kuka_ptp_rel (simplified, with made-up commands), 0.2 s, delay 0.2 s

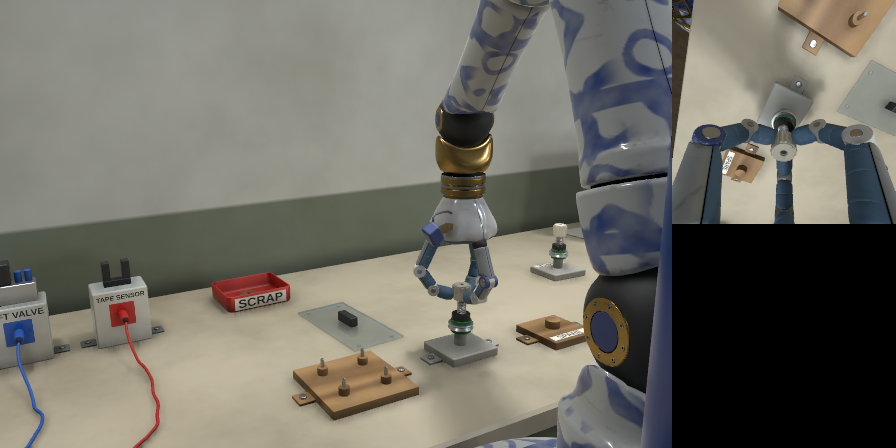R joints 13 17 -5 114 2 48 -17, 442 -124 81, 0 0 -100, 100 -5 0, 20, tips 0 -18 132, 15 9 131, -16 10 132. Torso joints 499. Base. Camera -187 387 379, 87 -44 -23, -45 -89 -3

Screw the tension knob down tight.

PTP_REL {A1 -3.68, A2 0.26, A3 -4.27, A4 -0.05, A5 1.75, A6 0.15, A7 22.48}
GRIP(5.5)
